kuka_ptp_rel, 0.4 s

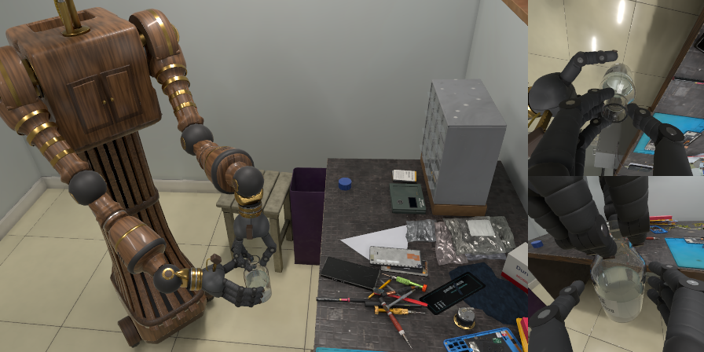R joints 40 -12 24 82 -48 -21, 709 106 82, 45 86 -26, 89 -46 0, 93, tips 0 -56 145, 23 55 147, 0 55 147, -23 55 147. L joints 45 -9 58 1 -94 -123, 713 112 157, 14 -15 -98, 64 77 -2, 31, tips 0 24 145, 23 -11 147, 0 -25 147, -23 -10 147. Torso joints 818. Camera 1425 -279 1014, -69 43 -59, 59 81 -9

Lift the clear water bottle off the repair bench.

R: PTP_REL {A1 0.56, A2 0.00, A3 -1.04, A4 0.53, A5 0.12, A6 -0.63}
R: GRIP(92.9)
L: GRIP(16.6)
